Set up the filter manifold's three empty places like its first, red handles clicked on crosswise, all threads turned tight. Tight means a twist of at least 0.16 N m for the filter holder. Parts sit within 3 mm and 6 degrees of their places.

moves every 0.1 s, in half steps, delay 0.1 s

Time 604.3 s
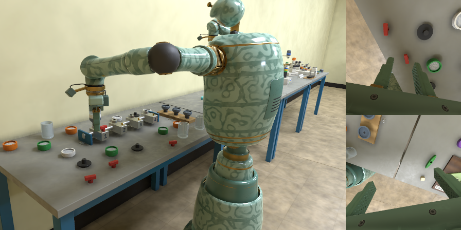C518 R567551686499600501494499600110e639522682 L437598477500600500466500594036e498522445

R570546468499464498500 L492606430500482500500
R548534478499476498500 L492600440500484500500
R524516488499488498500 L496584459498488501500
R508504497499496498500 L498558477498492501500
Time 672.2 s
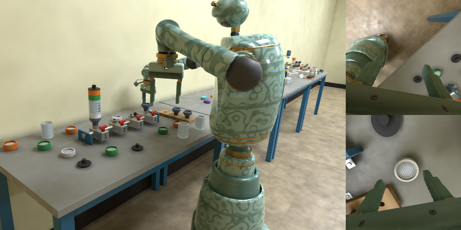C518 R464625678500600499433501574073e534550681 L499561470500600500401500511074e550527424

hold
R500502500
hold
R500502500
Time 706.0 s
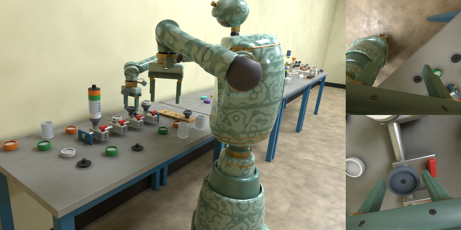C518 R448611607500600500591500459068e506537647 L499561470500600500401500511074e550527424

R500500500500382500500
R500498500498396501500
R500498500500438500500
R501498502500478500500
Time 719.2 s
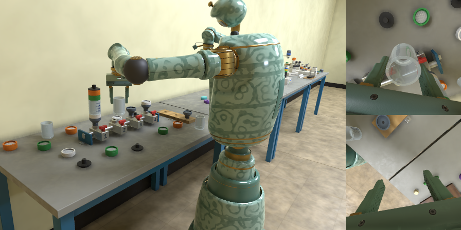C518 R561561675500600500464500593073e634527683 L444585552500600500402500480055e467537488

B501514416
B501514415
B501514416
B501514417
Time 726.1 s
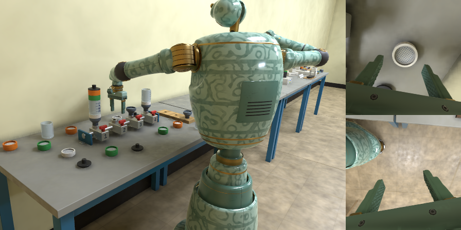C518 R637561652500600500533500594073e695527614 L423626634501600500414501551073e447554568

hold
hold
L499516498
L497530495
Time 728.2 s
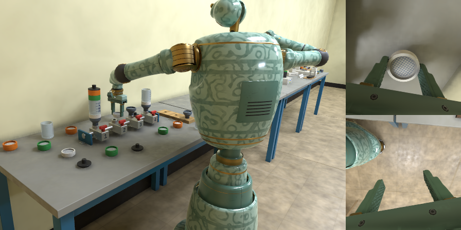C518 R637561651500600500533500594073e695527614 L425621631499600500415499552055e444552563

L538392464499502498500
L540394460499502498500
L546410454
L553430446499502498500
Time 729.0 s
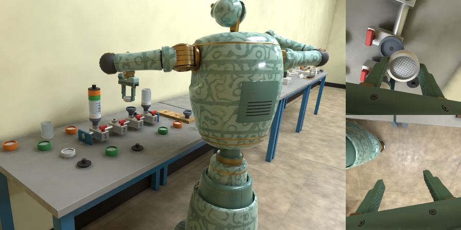C518 R637561651500600500533500594073e695527614 L447601610499600501415499553055e436541539

L521522481
L507508493
hold
hold
L499502498
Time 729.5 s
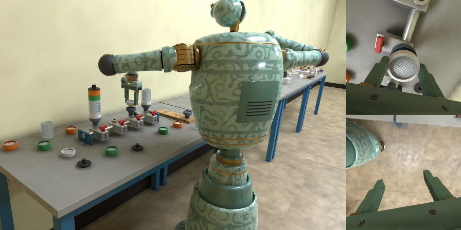C518 R637561651500600500533500594073e695527614 L448603608500600500416500554055e436542537

L499506498
L499510496
L499510496
L499510496
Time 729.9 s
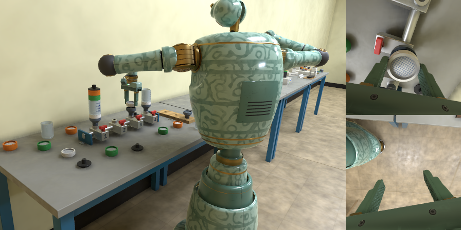C518 R637561651500600500533500594073e695527614 L448605608500600500416500554055e436542537

L499510498
L500512500
L500510500
L502508499
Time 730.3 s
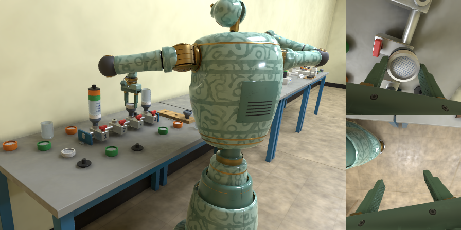C518 R637561651500600500533500594073e695527614 L448607608500600500416500554055e436543537

L502508499
L502510499
L500500500
hold
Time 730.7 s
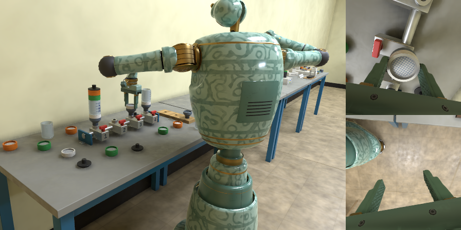C518 R637561651500600500533500594073e695527614 L448608608500600500416500554056e436543537

hold
hold
hold
hold
L500500500500500500515
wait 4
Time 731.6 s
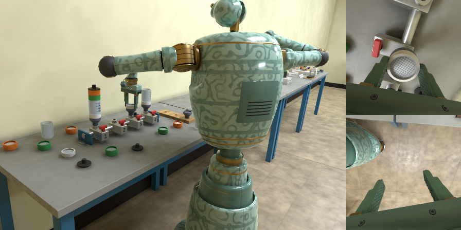C518 R637561651500600500533500594073e695527614 L448608608500600500416500554066e436543537

hold
hold
L500498497
hold
hold
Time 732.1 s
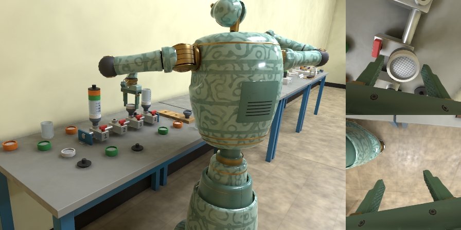C518 R637561651500600500533500594073e695527614 L448608608500600500416500554070e436543537

hold
L504460502500504500500
L513422505500508500500
L534398518500514500500
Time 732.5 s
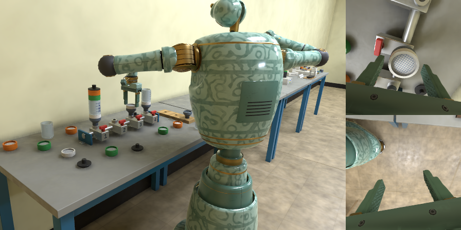C518 R637561651500600500533500594073e695527614 L449600608500600500417499556070e435541537

L558394530499522498500
L573396539499526498500
L583406542500526500503
L596432550500526500500
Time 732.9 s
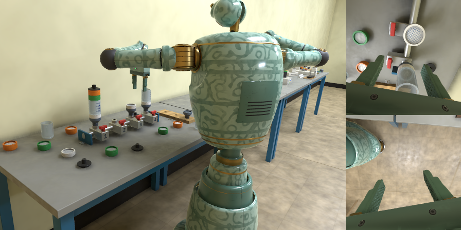C518 R637561652500600500533500594073e695527614 L463579615500600500428500569073e436534549

L609460555500526500500
L616490561499526498500
L614510559500526500500
L608540554500526500500
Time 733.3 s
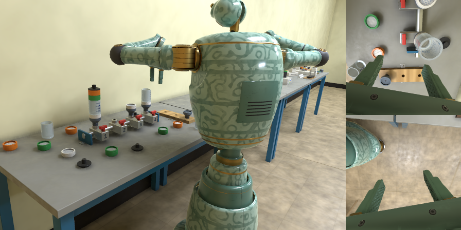C518 R637561652500600500533500594073e695527614 L486575628499600500442500582073e444533571

L601564551502526499500
L596580550500526497500
L594584547500526497500
L592588545502526499500
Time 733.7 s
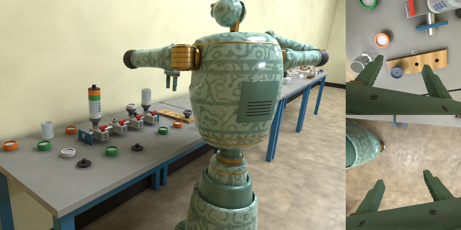C518 R637561652500600500533500594073e695527614 L509592639500600499461501592073e457542587

L590588545502526499500
L587590544502526499500
L580590542502524499500
L561580531503520498500
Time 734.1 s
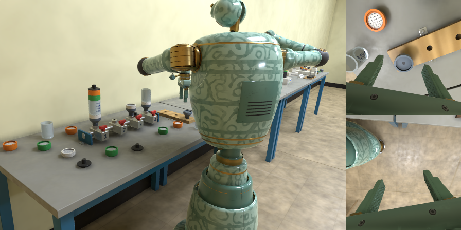C518 R637561652500600500533500594073e695527614 L524608647500600499476501597073e473551597

L537564518503516498500
L516538509
hold
L498502501501500502500
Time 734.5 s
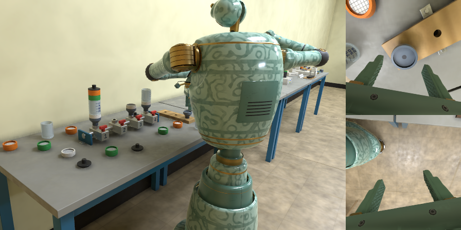C518 R637561652500600500533500594073e695527614 L529616650500600500483500599073e479556599

L497500500
L499500498
L499504498
L497518500
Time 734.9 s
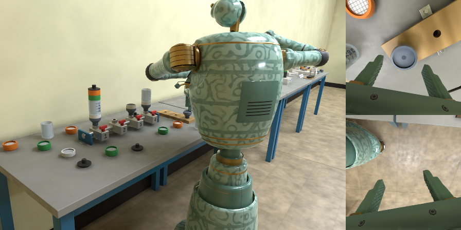C518 R637561651500600500533500594073e695527614 L529617650499600500484500599073e479556599

L496532501
L497538500
L499536498
L500524500
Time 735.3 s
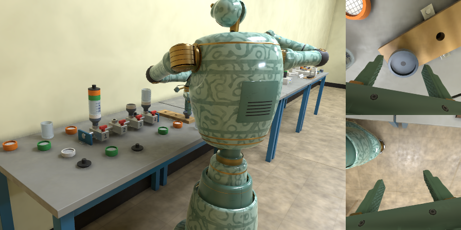C518 R637561652500600500533500594073e695527614 L529624650499600500483500599073e480560598

L502512499
L500504500
hold
L499500498
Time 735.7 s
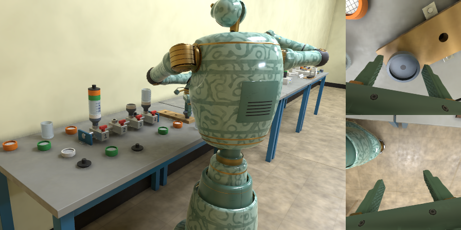C518 R637561651500600500533500594073e695527614 L529626650500600500484500599073e481561598

L499498498502500499477
hold
hold
L502500499
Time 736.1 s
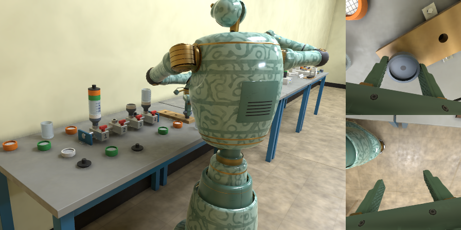C518 R637561651500600500533500594073e695527614 L529626650500600500483499599055e480561597

hold
L502500499500500500494
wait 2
L497462495
L490426485500502500500
L469414458
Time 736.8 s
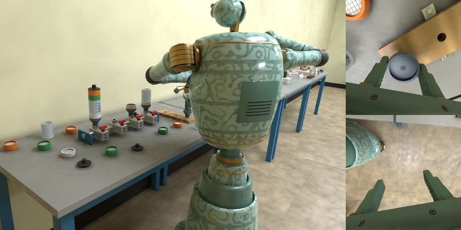C518 R637561652500600500533500594073e695527614 L527616648500600501484499599055e477557597

L446422430497504500500
L428430414497504500500
L419436408497504500500
L414442409498504501500
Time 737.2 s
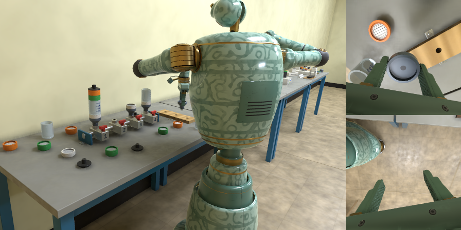C518 R637561652500600500533500594073e695527614 L515604633500600501487499599055e459549587

L411444411498506501500
L407448412497506500500
L402450415497504500500
L395452420498504501500
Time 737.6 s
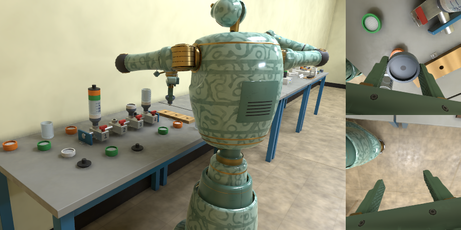C518 R637561652500600500533500594073e695527614 L496593615501600501490499600055e442541566

L393456423498506501500
L388460427498506501500
L383464430498504501500
L379472435498504501500
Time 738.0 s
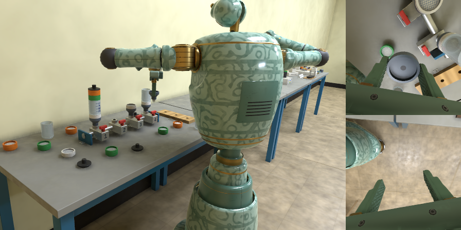C518 R637561651500600500533500594073e695527614 L470584598500600500494500600055e435534538

L377486439498504501500
L377510447498504501500
L376534452500506500500
L384558459
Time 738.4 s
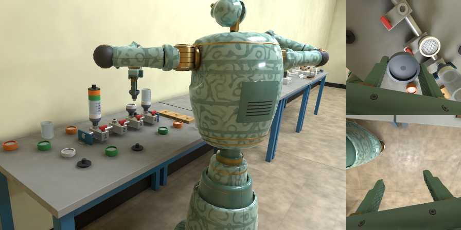C518 R637561651500600500533500594073e695527614 L448586589501600500498500600055e436531518

L397572467500504503500
L422572476500504503500
L450560484
L474536491501502502500
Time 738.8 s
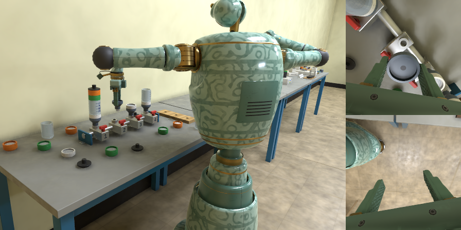C518 R637561651500600500533500594073e695527614 L431601584501600500500500600055e437532513

hold
hold
hold
L500502500
L497506500
